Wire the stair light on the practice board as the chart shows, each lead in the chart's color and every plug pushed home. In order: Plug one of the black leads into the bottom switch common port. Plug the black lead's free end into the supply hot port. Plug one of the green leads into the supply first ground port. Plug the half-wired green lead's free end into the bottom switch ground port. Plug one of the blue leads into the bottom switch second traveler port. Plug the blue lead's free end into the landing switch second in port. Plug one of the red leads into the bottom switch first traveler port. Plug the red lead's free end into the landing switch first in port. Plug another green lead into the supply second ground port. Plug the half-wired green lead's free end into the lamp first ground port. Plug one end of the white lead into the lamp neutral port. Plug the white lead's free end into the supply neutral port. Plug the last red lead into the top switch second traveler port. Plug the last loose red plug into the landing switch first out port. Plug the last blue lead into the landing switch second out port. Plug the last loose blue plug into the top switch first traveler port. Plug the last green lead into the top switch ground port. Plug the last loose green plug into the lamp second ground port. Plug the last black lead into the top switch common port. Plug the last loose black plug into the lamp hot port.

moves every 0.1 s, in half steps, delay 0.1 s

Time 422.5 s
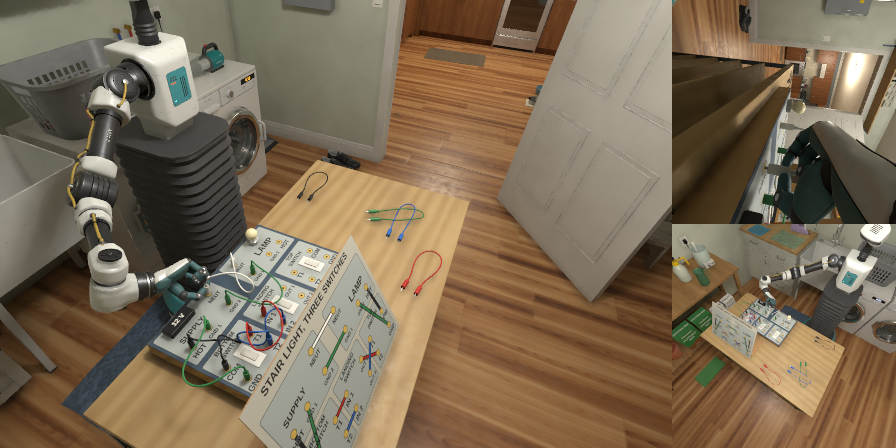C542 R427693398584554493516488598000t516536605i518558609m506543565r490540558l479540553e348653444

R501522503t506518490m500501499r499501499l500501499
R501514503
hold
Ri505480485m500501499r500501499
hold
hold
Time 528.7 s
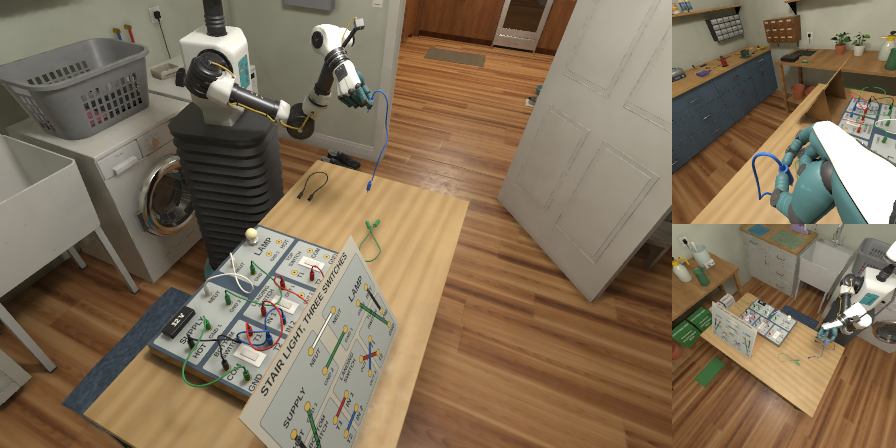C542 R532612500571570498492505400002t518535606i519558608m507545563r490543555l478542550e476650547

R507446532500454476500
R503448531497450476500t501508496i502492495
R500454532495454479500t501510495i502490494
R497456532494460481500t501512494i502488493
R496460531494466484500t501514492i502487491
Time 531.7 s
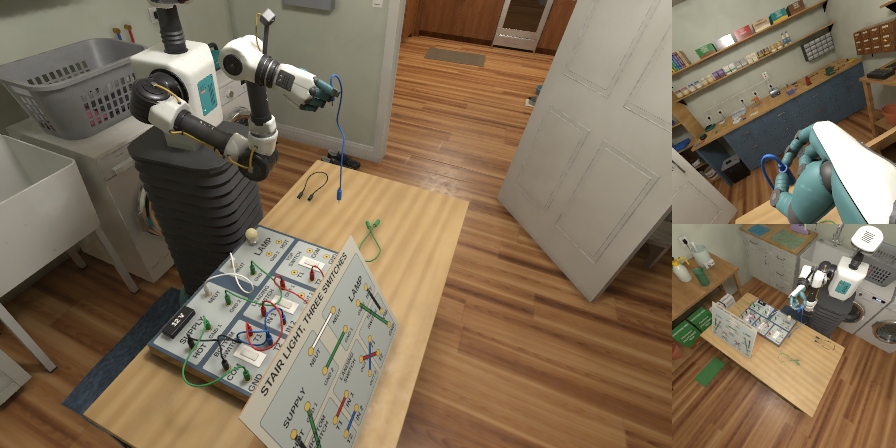C542 R503588457580545539547491412002t519535605i519557607m507545563r490543555l478542550e450647479

B500495498
B499490497
B499481494
B499471490
B498463487
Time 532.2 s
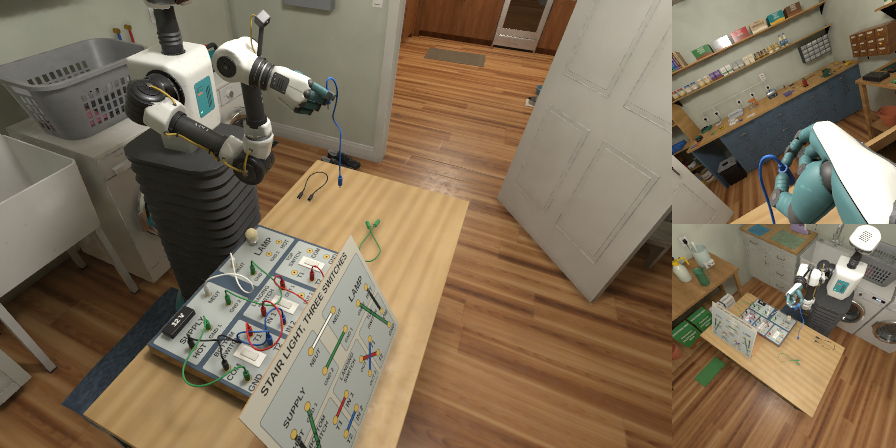C542 R501588452581545537546491412002t519535605i519557607m507545563r490543555l478542550e446647471

B497457485
B497453484
B497451483
B497452484
B497454484
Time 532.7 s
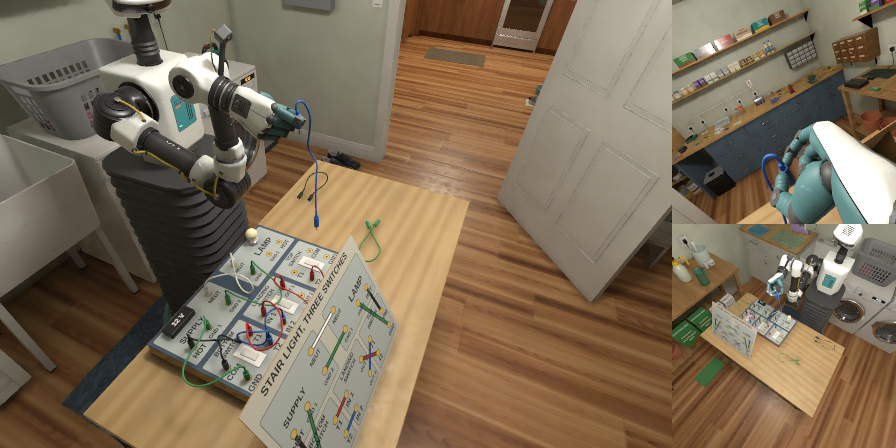C542 R486588421583545533541491409002t519535605i519557607m507545563r490543555l478542550e433647445

B497457485
B498464488
B498471490
B499480493
B500490496
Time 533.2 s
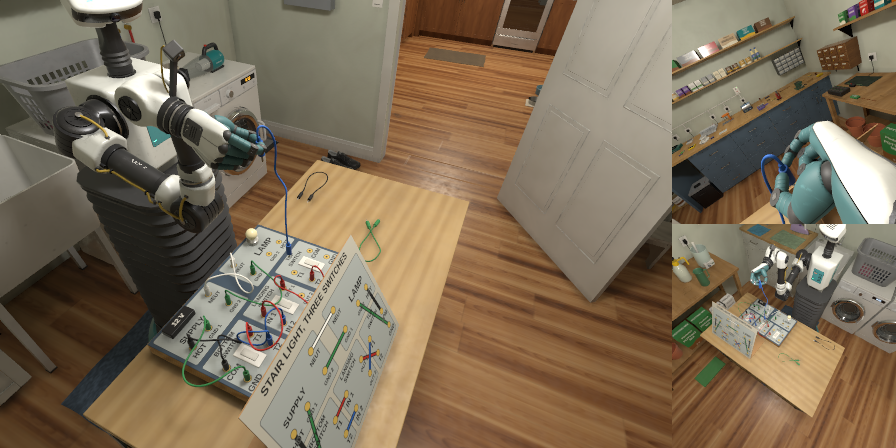C542 R472588396585545529536491407002t519535605i519557607m507545563r490543555l478542550e421647424

hold
hold
hold
hold
hold
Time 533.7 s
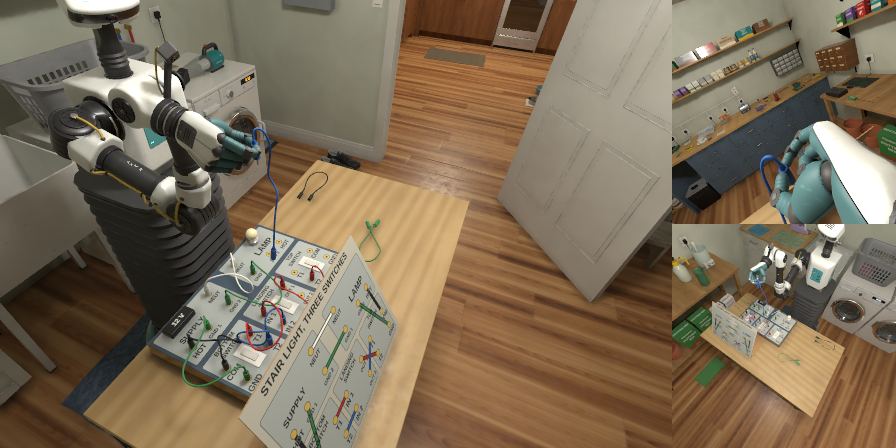C542 R471588394585545528536491407002t519535605i519557607m507545563r490543555l478542550e420647422

hold
hold
hold
hold
R498496503
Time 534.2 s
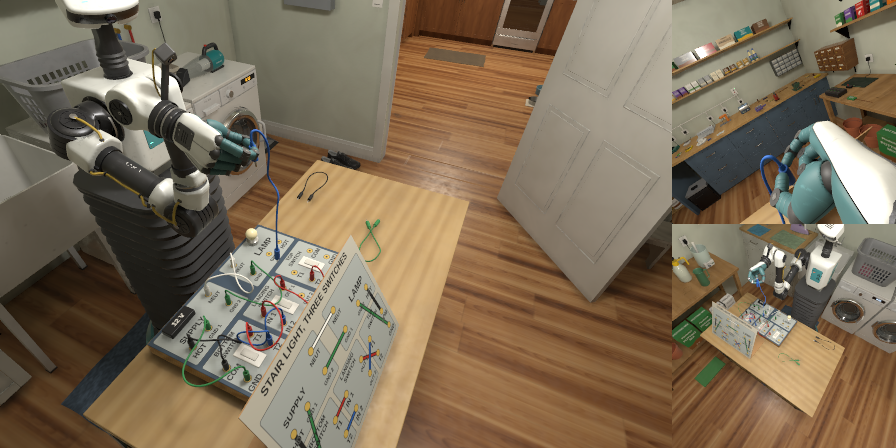C542 R470588393585545528536491407002t519535605i519557607m507545563r490543555l478542550e419647421

hold
R501498503
R507496507498494499500
R514494515497488498500
R518494520498482496500
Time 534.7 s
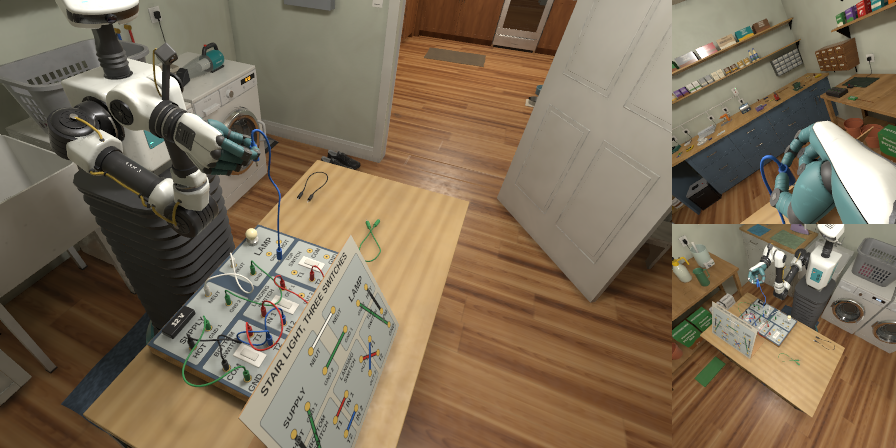C542 R471588394584545529537491408002t519535605i519557607m507545563r490543555l478542550e419647421

R522494525499478494500
R527494531497472493500
R527494538498466492500
R528496548498458492500t501508496i501492495
R526498554500452493500t501510495i501490494
